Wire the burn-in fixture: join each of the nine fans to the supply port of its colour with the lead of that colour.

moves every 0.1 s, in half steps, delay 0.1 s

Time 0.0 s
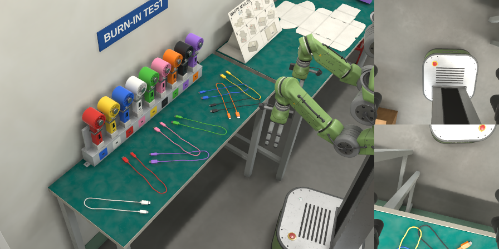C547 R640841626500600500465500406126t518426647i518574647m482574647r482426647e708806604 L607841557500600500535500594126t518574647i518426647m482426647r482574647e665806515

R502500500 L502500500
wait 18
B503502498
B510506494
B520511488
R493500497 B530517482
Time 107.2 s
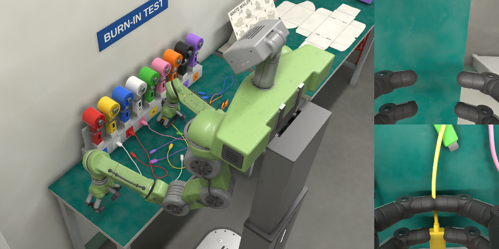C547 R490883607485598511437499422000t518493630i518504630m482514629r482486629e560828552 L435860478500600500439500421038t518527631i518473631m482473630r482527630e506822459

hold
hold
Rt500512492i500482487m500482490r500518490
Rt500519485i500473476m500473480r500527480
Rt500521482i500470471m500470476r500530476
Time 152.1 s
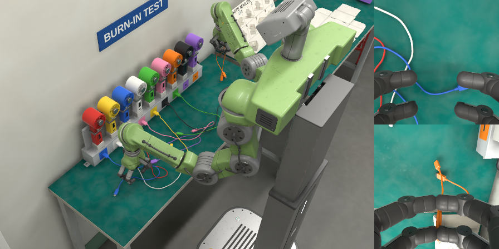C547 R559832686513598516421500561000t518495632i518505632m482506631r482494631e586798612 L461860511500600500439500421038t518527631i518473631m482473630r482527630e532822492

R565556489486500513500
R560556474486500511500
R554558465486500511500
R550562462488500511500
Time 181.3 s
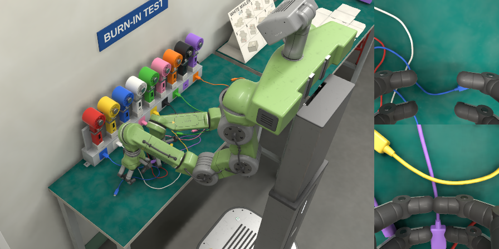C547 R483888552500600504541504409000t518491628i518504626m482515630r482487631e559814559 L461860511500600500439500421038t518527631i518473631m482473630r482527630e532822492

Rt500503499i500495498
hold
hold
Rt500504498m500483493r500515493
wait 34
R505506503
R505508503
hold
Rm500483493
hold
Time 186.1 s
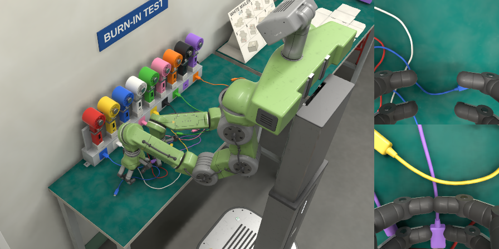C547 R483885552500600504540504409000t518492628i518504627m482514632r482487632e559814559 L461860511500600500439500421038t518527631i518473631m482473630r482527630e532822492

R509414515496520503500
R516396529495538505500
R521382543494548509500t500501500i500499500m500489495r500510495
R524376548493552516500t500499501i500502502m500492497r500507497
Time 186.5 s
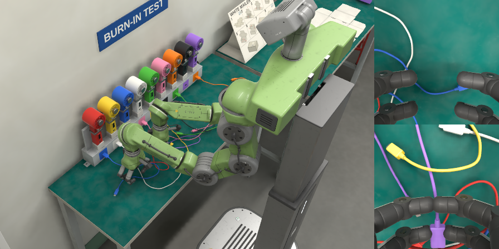C547 R485868556497600502523502403000t518492629i518503628m482514632r482487632e562814561 L461860511500600500439500421038t518527631i518473631m482473630r482527630e532822492

R524372550496546521500t500498501i500503501
R524372550499540527500t500500499i500500499m500490496r500510496
R523370546501534535500t500504498i500495497m500485493r500514493
R522368539504526540500t500506497i500492496m500483491r500517491
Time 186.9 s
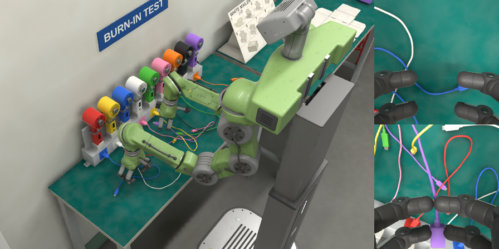C547 R489837568476597503488500401000t518491629i518505628m482514632r482487632e573812565 L461860511500600500439500421038t518527631i518473631m482473630r482527630e532822492

R516366528507520546500
R509366517510514549500t500501500i500499500m500489495r500511495
R503368504512508553500t500498500i500502501m500492496r500508496
R498368492513504555500t500498500i500503501
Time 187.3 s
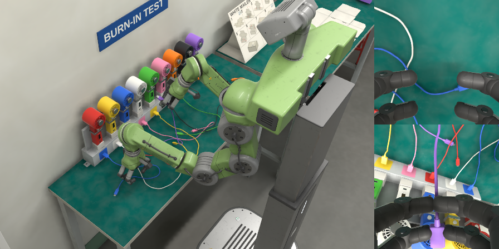C547 R490809572444582513478500402000t518491629i518504628m482514632r482487633e579813565 L461860511500600500439500421038t518527631i518473631m482473630r482527630e532822492

R493368485513502555500m500492496e507502484
R493366483512502553500t500502499i500497498m500488494r500512494
R495366483511500547500t500505497i500492495m500483491r500516491
R496364489510502541500t500506497i500491495r500517490
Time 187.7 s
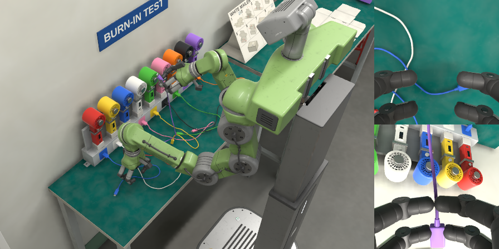C547 R488780569418554520477500403000t518491628i518504628m482514632r482487633e578812561 L461860511500600500439500421038t518527631i518473631m482473630r482527630e532822492

R504362499509510535500t500503499i500496498m500486493r500514492
R517364513508520529500t500498501i500503501m500492496r500508496
R530386527506526521500i500503501
R540414539505532515500i500502501
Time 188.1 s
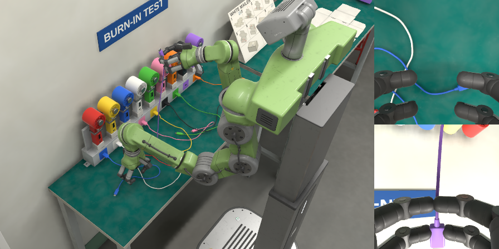C547 R489755571412536531467500406000t518491629i518505628m482514632r482486633e572805557 L461860511500600500439500421038t518527631i518473631m482473630r482527630e532822492

R544452546503532507500t500501500i500499500m500490495r500510495
R546482550503530504500t500504498i500494497m500486492r500515492
R552498559502532502500t500506497i500491495m500483490r500517490
R561502570500538502500m500483491
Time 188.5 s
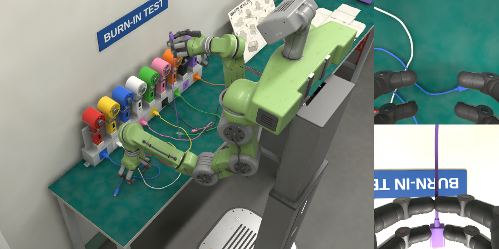C547 R500746583421531553444500417000t518492628i518504628m482514632r482487632e571800555 L461860511500600500439500421038t518527631i518473631m482473630r482527630e532822492

R571500584500542500500t500501500i500499500m500489495r500511495
R579500592500544500500t500498501i500503501m500492497r500508497
R584500598500544500500
R585500600500542500500e517502533
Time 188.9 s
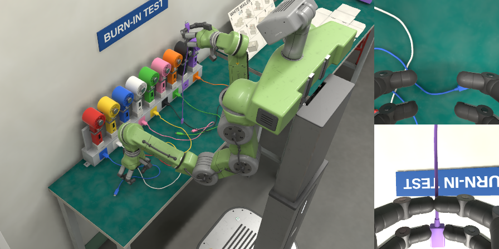C547 R516746602440531574422500437000t518490629i518506629m482514633r482486633e574801559 L461860511500600500439500421038t518527631i518473631m482473630r482527630e532822492

R585500600500540498500t501502499i500497499m500488494r500512494e515500536
R585500602500542498500t501505497i500492496m500484491r500517491e510500539
R583500600500548500500t500506497i500491495m500483490r500517490e501500538
R581500600500554500500t500503498i500495497m500486492r500514492e496498540
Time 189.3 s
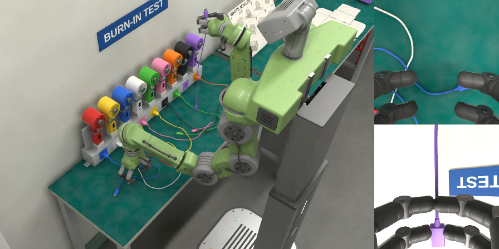C547 R532746621461531587409500459000t519492629i518504628m482514633r482487633e576801565 L461860511500600500439500421038t518527631i518473631m482473630r482527630e532822492

R580500598500558500500t500498501i500502501m500492496r500508496e492492542 Le500502500
R581498600500562500500i500503501
R581498600500564500500
R579500601500564500500t500501500i500499500m500490495r500510495
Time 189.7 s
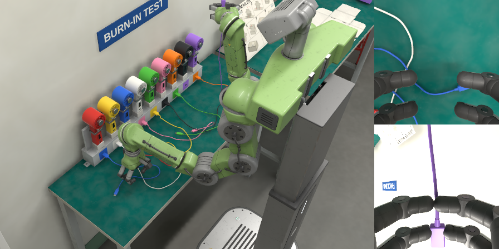C547 R552746644506531595400500506000t519490629i518506629m482515633r482487633e574798577 L461860511500600500439500421038t518527631i518473631m482473630r482527630e532822492

R573500592502556500500t500504498i500494497m500485492r500514492
R565500583502544500500t500505496i500492495m500483490r500517490
R556500568500532500500t500505497i500492496m500483491
R548500556500524500500t499500500i500499500m500489495r500511495
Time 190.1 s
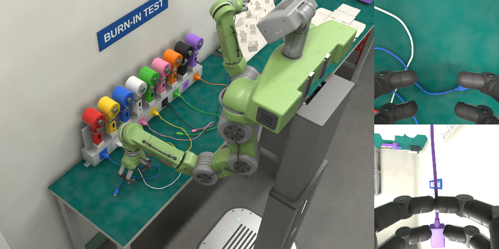C547 R566746662537531588408500539000t519492628i518504628m482514632r482487632e572795589 L461860511500600500439500421038t518527631i518473631m482473630r482527630e532822492

R545500550500518500500t500498502i500503502m500492497r500508497
R542500549500514500500t500498501i500503501
R534498540500510500500r500508496
R524500528t500502499i500497498m500488494r500512494
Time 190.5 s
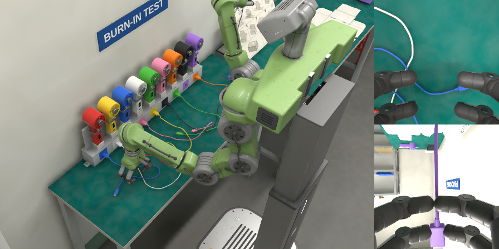C547 R575746672547531583413500549000t519490630i518506629m482514633r482486633e574794596 L461860511500600500439500421038t518527631i518473631m482473630r482527630e532822492

R515498513502502500500t500505496i500492495m500483490r500517490
Rt500506497i500491495
R502498498500500500500t500503498i500495498m500486492r500514492
Rt500498501i500502501m500492496r500508496
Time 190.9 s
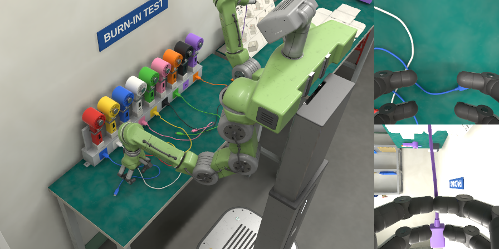C547 R576746674547531582413500550000t519492628i518504628m482514632r482487633e574794598 L461860511500600500439500421038t518527631i518473631m482473630r482527630e532822492

Rt500498501i500503501
hold
R504514497t500501500i500499500m500490495r500510495
R505546493500502500500t500504498i500495497m500486492r500514492
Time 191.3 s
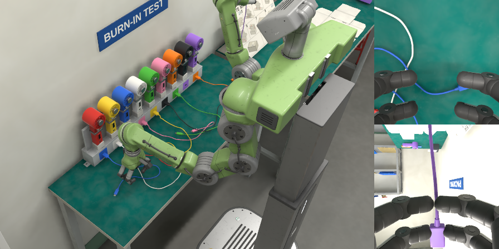C547 R576747673547531582413500550000t519490629i518506629m482514632r482486633e575795597 L461860511500600500439500421038t518527631i518473631m482473630r482527630e532822492

R503580483500504500500t500506497i500491496m500483491r500517491
R499610472500504500500m500483491r500517490
R497626456500504500500t500501500i500498500m500488495r500512495
R494628440t500498501i500503501m500492497r500508497
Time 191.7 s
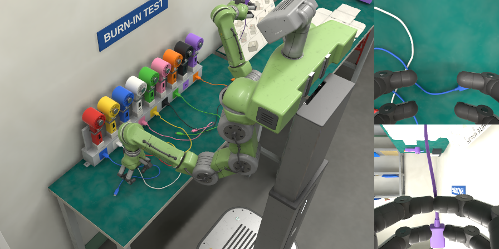C547 R576765669549531582414500551000t519492629i518504628m482514632r482487632e580805591 L461860511500600500439500421038t518527631i518473631m482473630r482527630e532822492

R494622428496502503500e564554430 Le498502500
R493620424493502505500r500508496
R492618426487502507500t500502499i500497498m500488494r500512494
R486618429482502510500t500505497i500492496m500484491r500516491
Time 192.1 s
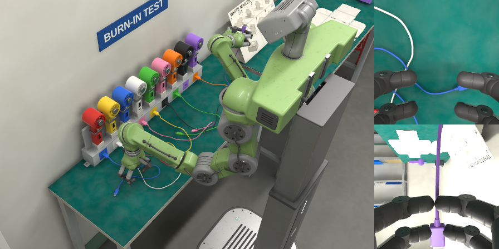C547 R574794652549535580415500552000t519491629i518506629m482514633r482486633e596820573 L461860511500600500439500421038t518527631i518473631m482473630r482527630e532822492

R477620435474500515500t500506497i500491495m500483490r500517490
R464618442465500521500t500503498i500495497m500485492r500515491
R452614454458498525500t500498501i500502501m500492496r500508496
R444610472449494528500i500503501
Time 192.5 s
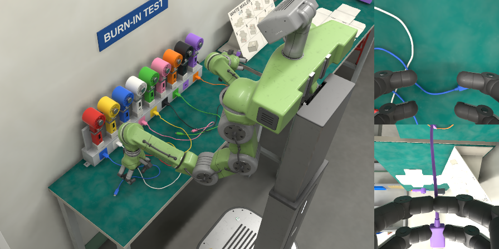C547 R568817641544554572414500552000t519492629i518504628m482514632r482487633e602822569 L461860511500600500439500421038t518527631i518473631m482473630r482527630e532822492

R441606491443488532500
R443600509439478530500t500500499i500499500m500490495r500510495
R445596521442464526500t500504498i500495498m500486493r500514493
R451592530447448521500t500506496i500492495m500483490r500517490
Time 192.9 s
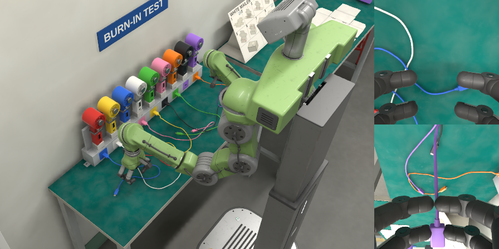C547 R555840639523585547409502541000t519490629i518506629m482514632r482486633e598824573 L461860511500600500439500421038t518527631i518473631m482473630r482527630e532822492

R456588535456436513500t500505498i500492496m500483491
R458584537467426507500t500501500i500498499m500488494r500512494
R460580534478420504500t500498501i500502501m500492496r500508496
R464576534488416502500t500498501
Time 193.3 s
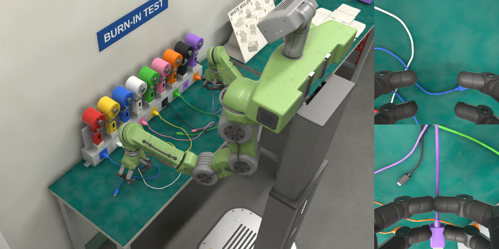C547 R544862646498597523401501487000t519491629i518505628m482514632r482487633e595830581 L461860511500600500439500421038t518527631i518473631m482473630r482527630e532822492

R465572531494416499500r500508496
R467570529496414499500t500502499i500497498m500488494r500512494
R465564531498420500500t500505497i500493496m500484491r500516491
R464552534500436502500t500506497i500492496m500483491r500517491
